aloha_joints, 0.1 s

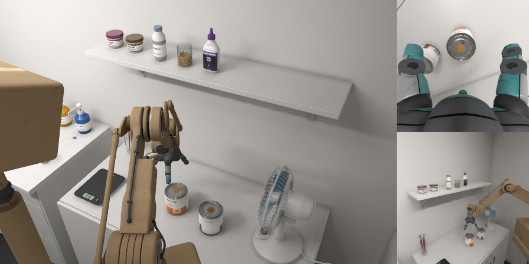R joints 18 64 137 0 90 -1, 652 -206 265, -1 0 -100, 96 -29 -1, 133, tips 0 -80 120, 70 40 120, -70 40 120. Torso joints 434. Camera -518 -15 1328, 77 -21 -60, -28 -96 -2
[0.321, 1.117, 2.395, 0.003, 1.576, -0.024, 1.00, 0.000, -0.080, 0.120, 0.070, 0.040, 0.120, -0.070, 0.040, 0.120, 0.434]

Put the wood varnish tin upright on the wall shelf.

[0.320, 1.136, 2.405, -0.003, 1.566, 0.002, 1.00, 0.000, -0.080, 0.120, 0.070, 0.040, 0.120, -0.070, 0.040, 0.120, 0.434]
